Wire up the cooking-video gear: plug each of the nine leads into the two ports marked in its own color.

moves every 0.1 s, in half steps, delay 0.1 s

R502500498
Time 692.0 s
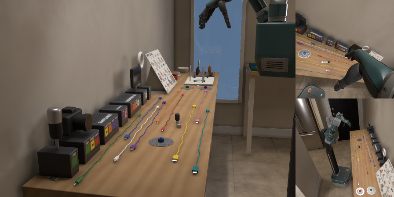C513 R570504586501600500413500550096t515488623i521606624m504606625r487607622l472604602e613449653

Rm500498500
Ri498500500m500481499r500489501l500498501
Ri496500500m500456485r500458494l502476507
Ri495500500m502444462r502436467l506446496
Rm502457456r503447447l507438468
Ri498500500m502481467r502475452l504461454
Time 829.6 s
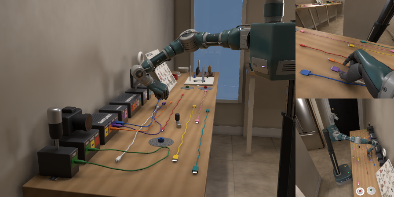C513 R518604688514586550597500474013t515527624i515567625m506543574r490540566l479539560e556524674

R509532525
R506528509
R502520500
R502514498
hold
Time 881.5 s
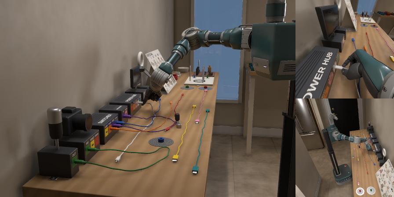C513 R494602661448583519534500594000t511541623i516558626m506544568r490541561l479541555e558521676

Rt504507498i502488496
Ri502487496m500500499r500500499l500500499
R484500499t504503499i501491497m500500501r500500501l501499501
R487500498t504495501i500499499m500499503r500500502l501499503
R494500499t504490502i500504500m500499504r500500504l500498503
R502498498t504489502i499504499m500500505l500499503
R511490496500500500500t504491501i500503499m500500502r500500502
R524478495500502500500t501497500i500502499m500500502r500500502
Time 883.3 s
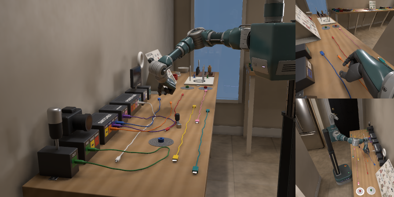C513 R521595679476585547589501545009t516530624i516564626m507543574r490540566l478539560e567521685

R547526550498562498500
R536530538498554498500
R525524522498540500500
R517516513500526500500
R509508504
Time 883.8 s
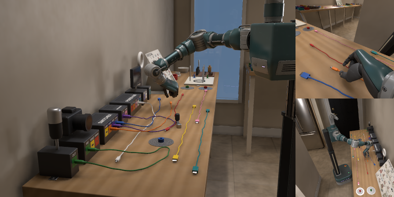C513 R531601689500586552600500500009t516530624i516564626m507543574r490540566l478539560e571524687

hold
hold
hold
R502506510
R500514520500502500500
R498524533
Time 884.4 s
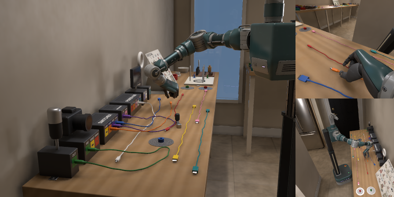C513 R531602690501586552600500498009t516530624i516564626m507543574r490540566l478539560e571524687

R497530535500502500500
R499530525
R502528510
R502520500500500502500
R504514497
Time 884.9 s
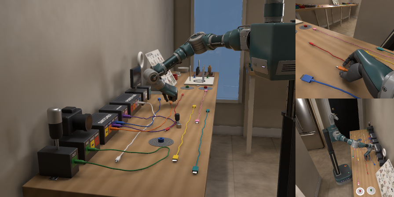C513 R530609697502586552600499496009t516530624i516564626m507543574r490540566l478539560e570527686

R502506498
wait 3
R502502500i499499499
hold
R502504498
Ri500499500
Rt500506499i501494499m500500499r500500499l501501499
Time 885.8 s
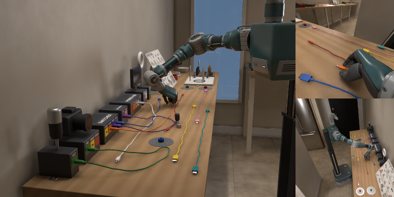C513 R530612697502585552600500496009t516530624i515563625m507543574r490540566l478539560e569528685

Rt500512497i502489497m500500497r500500497l501501498
R502502500t500516495i502485495l501500497
Rt499510497i501491497m500500497r500500497l501500497
Rt499501500i500500501m500500497r500500497
Rt498498501i499503501m500500497r500500497l500500498
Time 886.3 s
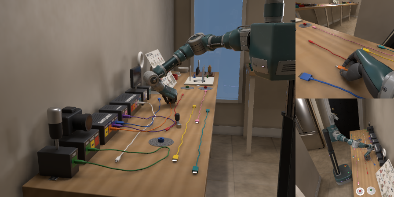C513 R530612697502586552600500496000t517535623i516558624m507544571r490540563l479539557e569528685

Rt499503499i500498499m500500497r500501498l500501499
R502500500t500509497i501493497m500500497r500501498l500501499
Rt500511496i502490496m500500497r500501498l500501498
R502498500t500511497i502490497m500500497r500501497
Rm500500497l500501498
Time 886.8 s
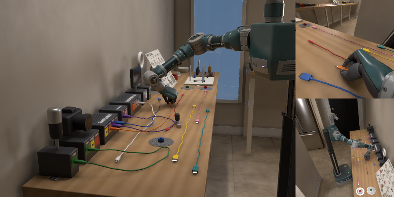C513 R530612697502586552600500496001t517535623i516558624m507544567r490541560l479540554e569528685

Rt500508498i501492498m500501498l500501498
Rt500503499i500496499m500501498r499501498
R502494498t500506498i501494498
R502488498t500507498i501492497
R502478498t500509497i501491497r500501499
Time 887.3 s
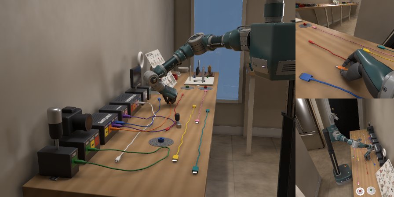C513 R530612697502586552600500496002t516535623i516558625m507545563r490542556l478542552e569528685

R504470497
R504472497
R502484498t501509498
hold
hold
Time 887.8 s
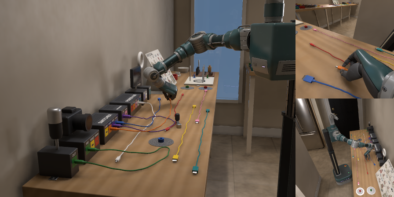C513 R530606697502586552600500496001t516535623i516558624m507545563r490543556l478542551e571526687

hold
R501486494
R495474485
R488458472500496500500
R484452458502490500500
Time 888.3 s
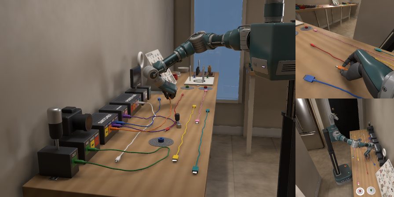C513 R529604696502586552600500496001t516536624i516558625m507545563r490543556l478542551e571526687

R483452446504480499500
R486462438508470500500e484482489
R488478431511458502500e479484486
R492492428511450502500
R494500428511448502500
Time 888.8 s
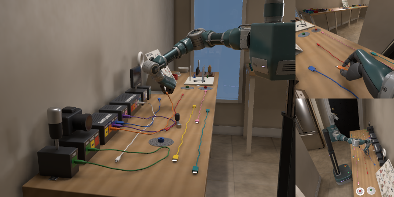C513 R525595683490583555599500517001t516536624i516558625m507545563r490543556l478542551e567521685

R494500428509446502500t502512496i502488496
R493500424505446503500t502514495i503486495
R492500418500446502500t502511496i502488496l500500499
R488500411497448496500t501514495i502486495
R483500405495448493500t501511496i501488496
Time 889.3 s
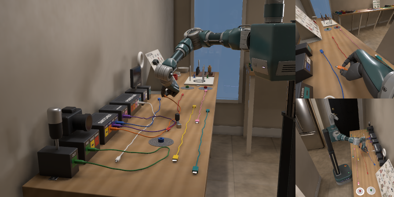C513 R521595664464580548580500560000t517536624i517558625m507545563r490543556l478542551e562521680

R472502410492450491500t501514495i502486495
R460504422492452491500t501508497i501491497
R440512445495456493500
R422520465497458495500e474496471
R413524485500466498500t501510497i502490496e479496476
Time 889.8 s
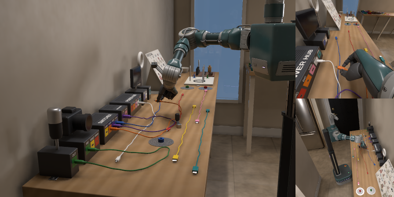C513 R512596643453584526548500588001t516536624i516558625m507545563r490543556l478542550e554521672

R417520494500472500500t501513496i502487495
R437516500500480500500t502515495i503485494
R459510500500486500500t502518493i503483493
R484504501t502520492i503481492
R496500501t502513495i502487495
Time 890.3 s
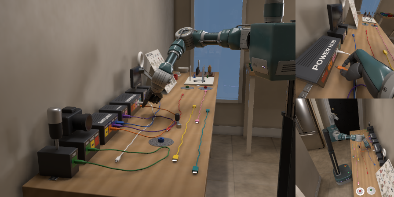C513 R494601641450585515528499596000t516536624i516557625m507545563r490543556l478542550e550521667

R502498500498500502500t501508498i501491497
hold
hold
R496500501
R488502502
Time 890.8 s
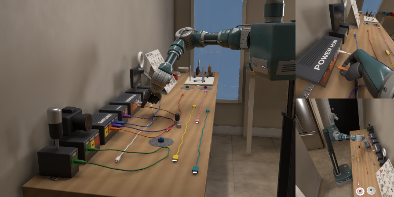C513 R493602641449585514527500596001t517535624i516558625m507545563r490543556l478542550e550521667

R486502503
R488500502
R492498500
R492498500
R492498500
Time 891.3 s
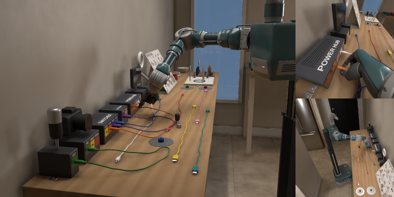C513 R490602642449585514527500596001t517535624i516558625m507545563r490543556l478542550e549521666

R492496502
R494496501
Rt502512496i502489496
Rt503514495i502486495
Rt504517494i503484494
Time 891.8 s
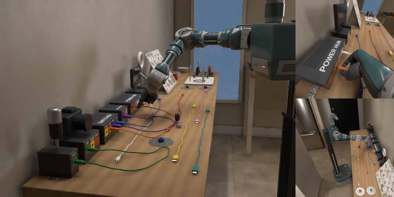C513 R488602642450585514527500596001t515536624i516558625m507545563r490543556l478542550e549521666

Rt504519493i504482492
R497500496500508502500t504522491i504478490
R495500493500520502500
R494502491503516505500i501477489
R497504496505498513500
